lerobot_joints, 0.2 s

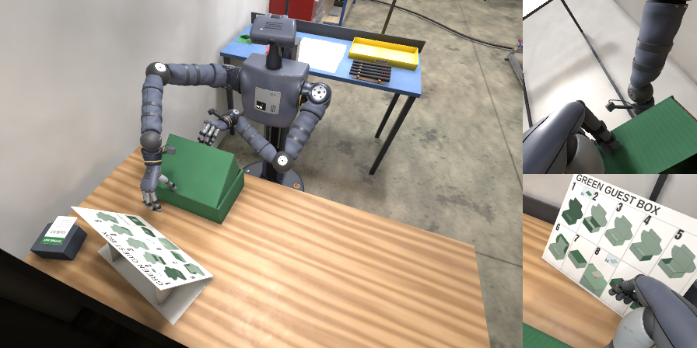R joints -66 145 49 76 111 -31 41, 699 -193 138, -1 35 -94, 100 -2 -2, 89, tips 15 -5 125, 21 100 126, 4 99 125, -13 100 121, -28 98 106. L joints 56 -8 -86 111 -46 -99 71, 456 -167 230, 89 -16 -43, -43 1 -90, 52, tips 6 18 120, 19 -49 125, 4 -49 123, -14 -49 121, -29 -49 109. Torso joints 605. Base. Camera 1107 331 962, -61 -21 -76, -36 93 2
{"right_j1.pos": -65.6, "right_j2.pos": 145.1, "right_j3.pos": 49.0, "right_j4.pos": 75.8, "right_j5.pos": 111.1, "right_j6.pos": -30.8, "right_j7.pos": 41.4, "right_grip.pos": 93, "right_thumb_x.pos": 15.1, "right_thumb_y.pos": -4.8, "right_thumb_z.pos": 124.6, "right_index_x.pos": 21.0, "right_index_y.pos": 99.6, "right_index_z.pos": 125.8, "right_middle_x.pos": 3.7, "right_middle_y.pos": 99.3, "right_middle_z.pos": 125.4, "right_ring_x.pos": -12.6, "right_ring_y.pos": 100.0, "right_ring_z.pos": 121.5, "right_little_x.pos": -27.6, "right_little_y.pos": 98.1, "right_little_z.pos": 105.6, "left_j1.pos": 55.5, "left_j2.pos": -7.8, "left_j3.pos": -85.5, "left_j4.pos": 111.3, "left_j5.pos": -46.0, "left_j6.pos": -99.4, "left_j7.pos": 71.5, "left_grip.pos": 54, "left_thumb_x.pos": 5.8, "left_thumb_y.pos": 17.9, "left_thumb_z.pos": 119.7, "left_index_x.pos": 18.9, "left_index_y.pos": -49.2, "left_index_z.pos": 125.1, "left_middle_x.pos": 4.4, "left_middle_y.pos": -48.6, "left_middle_z.pos": 123.4, "left_ring_x.pos": -13.7, "left_ring_y.pos": -49.3, "left_ring_z.pos": 121.1, "left_little_x.pos": -29.4, "left_little_y.pos": -49.0, "left_little_z.pos": 108.7, "t1.pos": 605.2, "forward.pos": 0.0, "left.pos": 0.0, "turn_left.pos": 0.0}

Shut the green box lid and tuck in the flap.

{"right_j1.pos": -65.9, "right_j2.pos": 145.1, "right_j3.pos": 48.1, "right_j4.pos": 76.6, "right_j5.pos": 110.1, "right_j6.pos": -29.6, "right_j7.pos": 42.2, "right_grip.pos": 99, "right_thumb_x.pos": 11.1, "right_thumb_y.pos": -16.4, "right_thumb_z.pos": 121.0, "right_index_x.pos": 21.0, "right_index_y.pos": 99.6, "right_index_z.pos": 125.8, "right_middle_x.pos": 3.8, "right_middle_y.pos": 99.5, "right_middle_z.pos": 125.4, "right_ring_x.pos": -12.6, "right_ring_y.pos": 100.2, "right_ring_z.pos": 121.5, "right_little_x.pos": -27.7, "right_little_y.pos": 98.9, "right_little_z.pos": 105.1, "left_j1.pos": 55.4, "left_j2.pos": -7.5, "left_j3.pos": -85.4, "left_j4.pos": 110.8, "left_j5.pos": -45.6, "left_j6.pos": -98.7, "left_j7.pos": 72.1, "left_grip.pos": 54, "left_thumb_x.pos": 5.5, "left_thumb_y.pos": 17.2, "left_thumb_z.pos": 120.5, "left_index_x.pos": 18.9, "left_index_y.pos": -49.0, "left_index_z.pos": 125.2, "left_middle_x.pos": 4.2, "left_middle_y.pos": -49.7, "left_middle_z.pos": 124.7, "left_ring_x.pos": -14.7, "left_ring_y.pos": -53.1, "left_ring_z.pos": 123.2, "left_little_x.pos": -29.9, "left_little_y.pos": -48.7, "left_little_z.pos": 108.6, "t1.pos": 604.7, "forward.pos": 0.0, "left.pos": 0.0, "turn_left.pos": 0.0}
